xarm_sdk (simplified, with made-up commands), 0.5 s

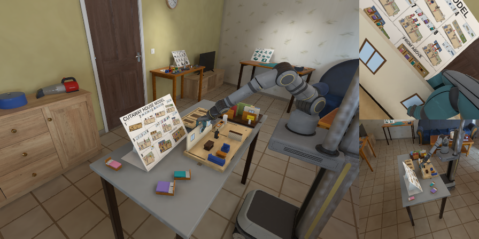R 544 254 80, 3 -4 -100, 100 1 3, 3, tips 12 32 104, 20 48 106, 5 48 106. Base. Camera 112 1105 637, 51 -73 -46, -81 -58 2
arm.set_servo_cartesian([544.3, 254.0, 80.4, 178.2, 2.2, 90.2])
arm.set_gripper_position(34)
arm.move_thumb(12.4, 31.8, 104.5)
arm.move_index(19.6, 47.7, 105.5)
arm.move_middle(4.9, 47.7, 105.5)
base.move(0.0, 0.0, 0.0)

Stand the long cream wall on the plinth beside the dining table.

arm.set_servo_cartesian([545.0, 255.4, 70.1, 177.8, 1.9, 90.2])
arm.set_gripper_position(0)
arm.move_thumb(12.4, 44.8, 100.5)
arm.move_index(18.3, 40.6, 103.0)
arm.move_middle(4.9, 40.7, 102.5)
base.move(-0.1, -0.2, 0.0)
